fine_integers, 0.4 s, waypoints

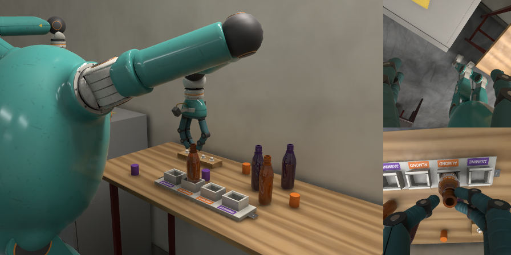R 355 -234 163, 0 0 -100, 0 100 0, 22, tips 0 -20 146, 12 19 146, -12 19 146. L 258 429 296, -1 0 -100, 49 -87 0, 126, tips 0 75 145, 12 -74 147, -12 -74 147. Base. Camera -402 -961 501, 69 67 -26, 70 -72 0
35549,-23412,16295,5,31380,-34,2153,0,-1996,14572,1151,1872,14643,-1152,1863,14602,25824,42940,29649,-30345,-8021,129,12610,0,7514,14544,1151,-7402,14656,-1152,-7403,14656,0,0,0

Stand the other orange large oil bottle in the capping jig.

37660,-27962,19093,-4178,31087,-16,3384,0,-2573,14572,1152,2445,14640,-1152,2454,14700,25810,42942,29650,-30345,-8021,128,12610,0,7514,14544,1152,-7403,14656,-1151,-7403,14656,-7,-9,0
